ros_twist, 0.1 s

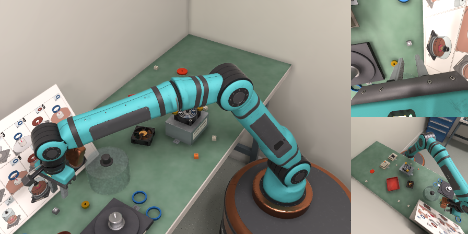R 462 802 885, 10 2 -100, 96 25 10, 30. Base. Camera -305 1113 1817, 51 -57 -65, -75 -67 -1

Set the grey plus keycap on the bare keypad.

twist: {linear: {x: 0.007, y: 0.050, z: -0.135}, angular: {x: 0.00, y: 0.00, z: 0.00}}
gripper: {position: 0.030}
cmd_vel: {linear: {x: 0.000, y: 0.000}, angular: {z: 0.00}}
